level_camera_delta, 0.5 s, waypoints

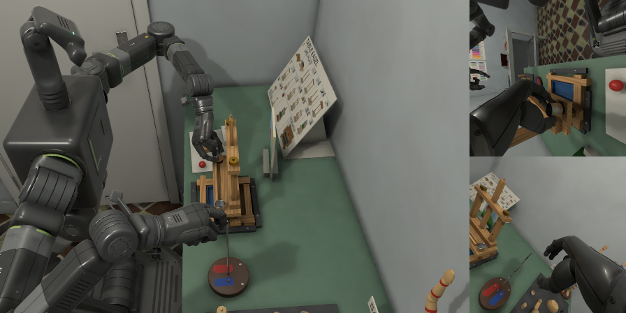R -64 711 484, 37 91 20, 80 -42 43, 46, tips 15 16 124, 24 77 125, 6 77 125, -10 40 66, -21 39 59. L -61 878 895, 58 79 -21, 52 -16 84, 22, tips 15 -26 124, 24 -65 125, 7 -62 125, -10 -43 56, -22 -42 51. Base. Camera 1021, 0 71 71, 100 0 0

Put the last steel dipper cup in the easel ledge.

R500500500500500500499i500500500m500500500r500500500l500500500 L499510500500500510485t501488497i499508498m499505498r500500500l500500500 B500500500
